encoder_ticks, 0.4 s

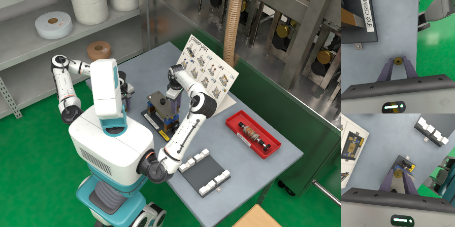R joints 133 10 -126 88 -44 72 141, 454 -46 178, 0 0 -100, -100 -9 0, 35. L joints 112 58 -124 120 93 -71 134, 389 266 15, 0 0 -100, -97 23 0, 37. Torso joints 338. Base. Camera -440 -624 1422, 53 36 -77, 57 -82 0
3565,2163,618,3053,1545,2868,3655,35,3324,2712,635,3410,3104,1238,3575,37,338,0,0,2048

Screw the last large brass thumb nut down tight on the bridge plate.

3569,2164,621,3050,1548,2875,3653,46,3329,2714,639,3411,3109,1232,3574,0,338,0,0,2048
